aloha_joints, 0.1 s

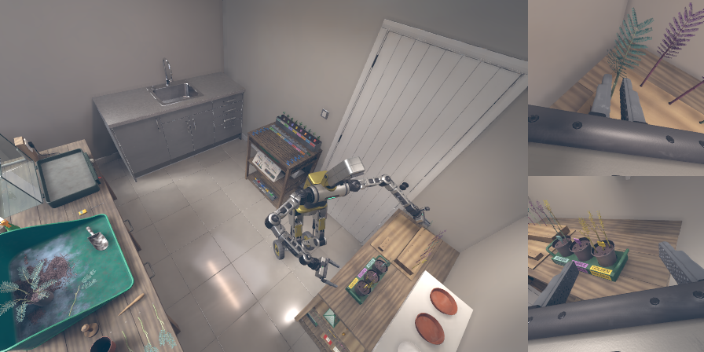R joints 101 66 -113 97 -3 20 -89, 568 -209 187, 61 75 -26, 77 -63 0, 110. L joints 45 91 -70 67 25 -19 -96, 428 790 90, 62 66 -43, 73 -69 0, 13. Torso joints 387. Base. Camera 805 -892 1475, -62 30 -73, 33 94 11
[0.791, 1.584, -1.215, 1.171, 0.433, -0.339, -1.674, 0.12, 1.762, 1.150, -1.978, 1.691, -0.056, 0.355, -1.553, 1.00, 0.387, 0.000, 0.000, 0.000]

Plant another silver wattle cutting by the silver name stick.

[0.803, 1.536, -1.202, 1.095, 0.480, -0.319, -1.752, 0.12, 1.761, 1.150, -1.978, 1.690, -0.056, 0.355, -1.553, 1.00, 0.387, 0.000, 0.000, 0.000]
